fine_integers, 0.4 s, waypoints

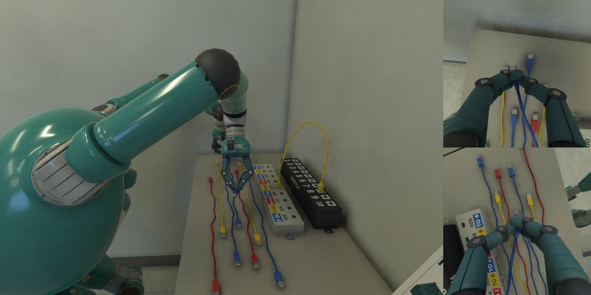R 468 -109 124, -12 -39 -91, -88 48 -8, 0, tips 0 -11 144, 12 -3 142, -12 13 147. L 568 336 79, 16 47 -87, 97 -24 5, 0, tips 0 9 144, 12 2 142, -12 -14 147. Base. Camera 226 -723 479, 29 90 -33, 95 -31 -1
46788,-10898,12450,14110,-24232,4004,0,0,-1051,14379,1151,-327,14237,-1152,1258,14732,56781,33564,7918,-21912,-17401,-6218,0,0,913,14375,1151,175,14214,-1152,-1403,14715,0,0,0

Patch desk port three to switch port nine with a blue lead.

52791,-13222,18177,11654,-29308,3856,0,0,38,13884,1151,-563,14088,-1152,-489,13917,60009,28192,9784,-21140,-22647,-4957,0,0,-20,13970,1151,291,14126,-1151,375,13913,7,-1,-1
